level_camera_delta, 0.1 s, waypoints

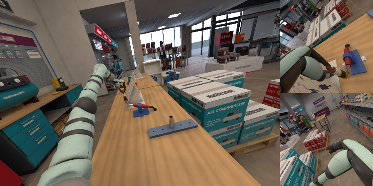R 348 99 -98, 13 37 92, 97 14 -19, 81, tips 13 -10 103, 18 89 104, 3 90 105. L -170 222 644, 1 100 1, -86 1 -52, 1, tips 12 -30 104, 13 -49 106, 5 -38 54. Base. Head 47 12. Camera 440, -7 37 93, 98 19 0

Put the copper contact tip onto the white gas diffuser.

R501500500500500500500 L500499497500443500504t500503500i500498500m500500500 B500500500 E499500
